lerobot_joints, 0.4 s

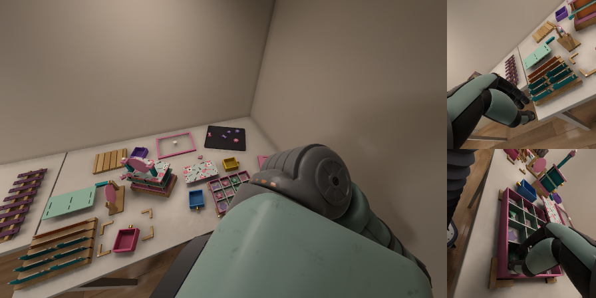R joints -57 11 31 127 93 -70 -44, 74 -399 24, 0 0 -100, 95 32 0, 6, tips 13 26 105, 13 51 105, 6 37 59. L joints 20 15 8 128 80 -136 44, 422 239 196, 0 0 -100, -93 38 0, 14, tips 13 -26 105, 17 -52 106, 3 -52 106. Torso joints 310. Base. Head -59 46. Camera 62 -69 638, 31 -59 -75, -85 -52 5
{"right_j1.pos": -56.9, "right_j2.pos": 10.7, "right_j3.pos": 31.2, "right_j4.pos": 127.2, "right_j5.pos": 92.6, "right_j6.pos": -70.4, "right_j7.pos": -44.2, "right_grip.pos": 7, "right_thumb_x.pos": 12.9, "right_thumb_y.pos": 25.6, "right_thumb_z.pos": 104.7, "right_index_x.pos": 13.3, "right_index_y.pos": 51.3, "right_index_z.pos": 105.0, "right_middle_x.pos": 5.7, "right_middle_y.pos": 36.6, "right_middle_z.pos": 59.1, "left_j1.pos": 19.7, "left_j2.pos": 14.9, "left_j3.pos": 8.4, "left_j4.pos": 127.9, "left_j5.pos": 79.5, "left_j6.pos": -136.2, "left_j7.pos": 44.2, "left_grip.pos": 17, "left_thumb_x.pos": 12.9, "left_thumb_y.pos": -26.0, "left_thumb_z.pos": 104.9, "left_index_x.pos": 17.4, "left_index_y.pos": -52.2, "left_index_z.pos": 106.0, "left_middle_x.pos": 3.4, "left_middle_y.pos": -52.3, "left_middle_z.pos": 105.6, "t1.pos": 309.8, "forward.pos": 0.0, "left.pos": 0.0, "turn_left.pos": 0.0, "pan.pos": -58.7, "tilt.pos": 46.4}

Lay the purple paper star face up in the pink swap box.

{"right_j1.pos": -59.0, "right_j2.pos": 12.5, "right_j3.pos": 32.4, "right_j4.pos": 130.5, "right_j5.pos": 94.1, "right_j6.pos": -70.6, "right_j7.pos": -41.2, "right_grip.pos": 10, "right_thumb_x.pos": 13.3, "right_thumb_y.pos": 24.8, "right_thumb_z.pos": 103.9, "right_index_x.pos": 12.2, "right_index_y.pos": 54.9, "right_index_z.pos": 105.0, "right_middle_x.pos": 4.7, "right_middle_y.pos": 36.4, "right_middle_z.pos": 61.5, "left_j1.pos": 19.6, "left_j2.pos": 14.9, "left_j3.pos": 8.4, "left_j4.pos": 127.9, "left_j5.pos": 79.6, "left_j6.pos": -136.2, "left_j7.pos": 44.2, "left_grip.pos": 17, "left_thumb_x.pos": 12.9, "left_thumb_y.pos": -25.8, "left_thumb_z.pos": 104.9, "left_index_x.pos": 17.4, "left_index_y.pos": -52.9, "left_index_z.pos": 106.0, "left_middle_x.pos": 3.4, "left_middle_y.pos": -52.3, "left_middle_z.pos": 105.6, "t1.pos": 309.8, "forward.pos": 0.0, "left.pos": 0.0, "turn_left.pos": 0.0, "pan.pos": -58.6, "tilt.pos": 46.4}
